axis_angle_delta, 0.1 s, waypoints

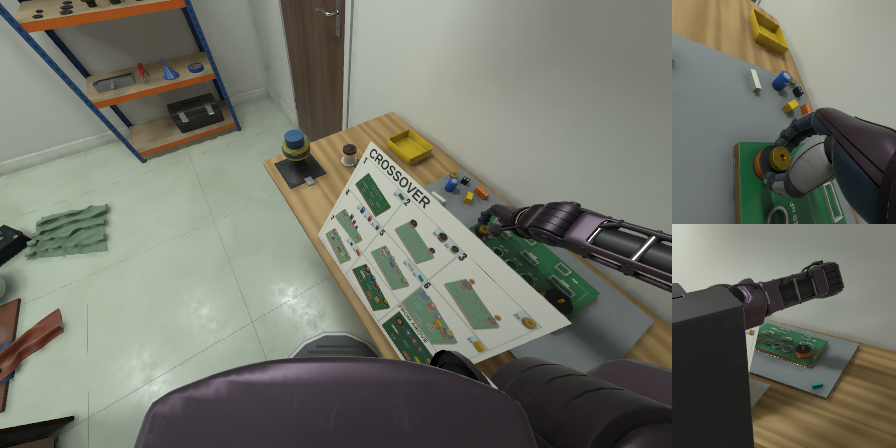R 421 -394 64, -2 0 -100, 98 -19 -2, 30, tips 13 17 104, 20 60 105, 6 61 106, -8 34 50, -18 33 45. Base. Camera 119 -4 571, 54 0 -84, 0 -100 0

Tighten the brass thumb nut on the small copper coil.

position: 0.1 -0.2 0.2; rotation: 0.02 -0.03 1.00 25.7; gripper: 3.0; thumb: 0.0 0.0 0.0; index: 0.0 0.0 0.0; middle: 0.0 0.0 0.0; ring: 0.0 0.0 0.3; little: 0.0 0.0 0.2
base: 0.0 0.0 0.0
